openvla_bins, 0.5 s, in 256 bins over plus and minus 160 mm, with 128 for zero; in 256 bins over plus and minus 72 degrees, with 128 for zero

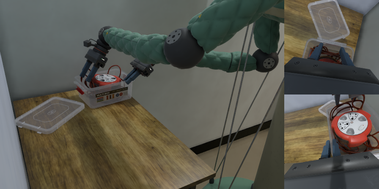R -69 -64 1185, -70 69 -18, -57 -38 73, 8. L -253 -79 1148, -49 87 5, -58 -37 73, 55. Camera 1326, 3 -90 -44

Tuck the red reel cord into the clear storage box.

128 128 128 128 128 128 16 129 137 132 128 128 128 128
